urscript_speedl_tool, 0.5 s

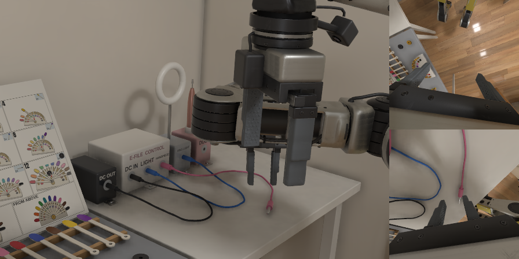R 173 490 1188, 2 98 -19, 100 0 9, 40. L 95 217 602, 0 100 0, 28 0 -96, 110. Base. Camera 555, 1 31 95, 100 -5 0

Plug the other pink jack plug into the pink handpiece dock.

speedl(in_tool([-0.014, 0.030, 0.023, 0.10, 0.00, 0.44]), a=5) # right
rq_move(162) # right
speedl(in_tool([0.000, 0.000, 0.000, 0.00, 0.00, 0.00]), a=5) # left
rq_move(0) # left
set_base([0.000, 0.000, 0.000])
